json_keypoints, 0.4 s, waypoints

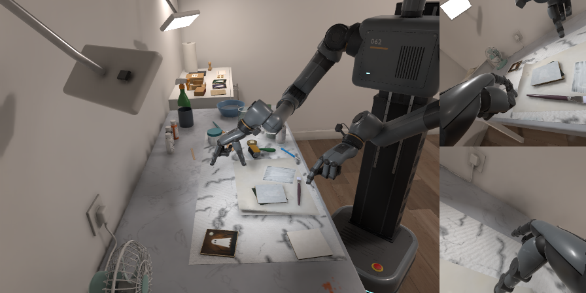R 603 -352 85, 11 2 -99, 61 -79 6, 71, tips 17 -14 122, 29 104 124, 6 44 75, -13 40 66. L 475 -28 83, 22 -5 -97, -95 20 -22, 0, tips 35 -78 94, 30 -110 120, 6 -40 65, -13 -38 59. Camera 1271 337 661, -60 -65 -47, -71 70 -6
{"right": {"points": [589.5, -354.0, 204.7, 575.0, -316.2, 82.9, 630.8, -387.7, 88.0], "thumb": [16.7, -13.7, 121.6], "index": [28.8, 103.6, 124.3], "middle": [5.6, 43.6, 75.1], "ring": [-13.1, 40.1, 66.5]}, "left": {"points": [449.2, -22.3, 199.6, 465.7, -26.4, 80.4, 484.7, -30.5, 84.9], "thumb": [35.1, -77.5, 94.3], "index": [29.6, -110.3, 120.5], "middle": [5.6, -40.2, 64.7], "ring": [-13.0, -37.5, 59.1]}}

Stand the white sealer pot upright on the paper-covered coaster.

{"right": {"points": [524.0, -430.5, 226.8, 519.3, -386.4, 106.5, 568.1, -462.5, 110.8], "thumb": [16.6, -13.3, 121.7], "index": [29.4, 104.9, 124.0], "middle": [5.6, 43.6, 75.2], "ring": [-13.3, 40.1, 66.6]}, "left": {"points": [457.5, 52.5, 241.5, 481.5, 47.6, 123.6, 500.4, 44.2, 129.3], "thumb": [35.0, -77.6, 94.2], "index": [29.7, -110.2, 119.9], "middle": [5.6, -40.2, 65.4], "ring": [-12.9, -37.9, 58.9]}}
